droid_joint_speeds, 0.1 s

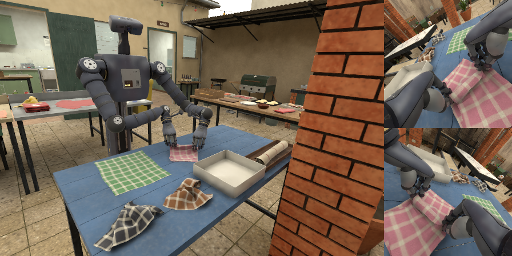R joints 39 -2 -85 94 -2 -109 115, 412 97 52, 14 12 -98, 85 -53 5, 0, tips 15 39 125, 21 51 126, 5 51 124, -11 45 119, -27 49 109. L joints 24 33 -27 89 70 -71 -41, 507 174 45, -10 -9 -99, -47 88 -4, 0, tips 14 -38 124, 21 -50 126, 6 -50 125, -12 -47 122, -27 -49 110. Torso joints 763. Base. Camera 1220 -620 529, -65 69 -32, 72 69 4

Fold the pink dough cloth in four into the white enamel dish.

[0.21, 0.00, -0.13, 0.05, 0.25, -0.07, 0.16, 1.00, 0.000, 0.000, 0.000, 0.000, 0.000, 0.000, 0.000, 0.000, 0.000, 0.000, 0.000, 0.000, 0.000, 0.000, 0.000, 0.04, 0.02, 0.01, 0.05, 0.01, -0.05, 0.06, 1.00, 0.000, 0.000, 0.000, 0.000, 0.000, 0.000, 0.000, 0.000, 0.000, 0.000, 0.000, 0.000, 0.000, 0.000, 0.000, -0.001, 0.000, 0.000, 0.00]
